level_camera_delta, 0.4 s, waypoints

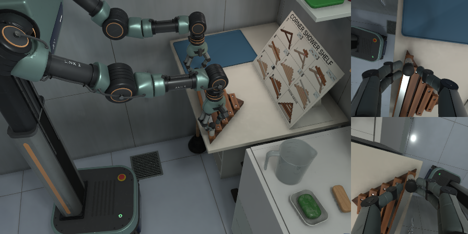R 95 1006 834, 0 100 -1, -86 0 -50, 26, tips 0 -22 144, 12 22 146, -12 22 146. L 48 1007 1152, 0 100 1, 95 0 32, 29, tips 0 23 145, 12 -22 146, -12 -22 146. Base. Camera 1098, -4 75 66, 100 5 0

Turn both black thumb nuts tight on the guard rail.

R498497500500426500503t500498500i500501501m500500500 L499496501500425499502t500501500i500499500m500499501 B500500500
